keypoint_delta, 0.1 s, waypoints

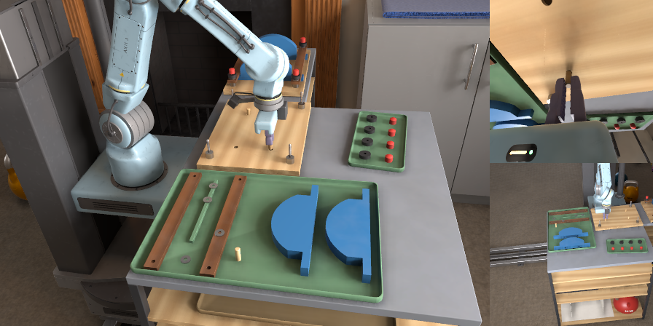R 23 602 955, 0 100 0, 20 0 98, 8. Base. Camera 654, -4 58 82, 100 6 0

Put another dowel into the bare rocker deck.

R501506500501499508497499492 B500500500
